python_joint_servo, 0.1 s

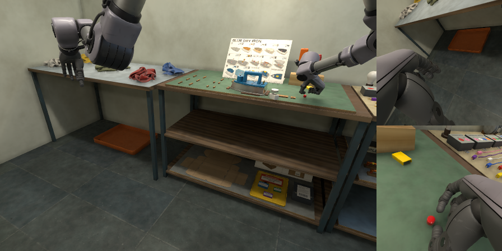R joints -26 39 87 -6 -63 135, 275 -629 815, 34 -8 -94, -30 -95 -3, 11, tips 15 28 109, 23 65 110, 5 43 75, -11 40 66, -27 37 59. L joints 21 21 80 23 -65 -4, 593 424 930, 0 0 -100, -100 0 0, 96, tips 15 12 123, 26 -105 124, 5 -106 125, -16 -106 122, -40 -102 103. Torso joints 556. Base. Camera -384 433 1141, 80 -42 -43, -47 -88 1
right.servo_j([-0.459, 0.674, 1.525, -0.101, -1.094, 2.356])
right.gripper.move(0.011)
right.move_thumb(0.015, 0.028, 0.109)
right.move_index(0.023, 0.065, 0.110)
right.move_middle(0.005, 0.043, 0.075)
right.move_ring(-0.011, 0.040, 0.066)
right.move_little(-0.027, 0.037, 0.059)
left.servo_j([0.371, 0.370, 1.400, 0.393, -1.138, -0.067])
left.gripper.move(0.096)
left.move_thumb(0.015, 0.012, 0.123)
left.move_index(0.026, -0.105, 0.124)
left.move_middle(0.005, -0.106, 0.125)
left.move_ring(-0.016, -0.106, 0.122)
left.move_little(-0.040, -0.102, 0.103)
torso.move(0.556)
base.move(0.000, 0.000, 0.000)

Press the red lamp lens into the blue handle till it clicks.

right.servo_j([-0.459, 0.675, 1.527, -0.090, -1.098, 2.354])
right.move_thumb(0.015, 0.028, 0.108)
right.move_index(0.023, 0.064, 0.109)
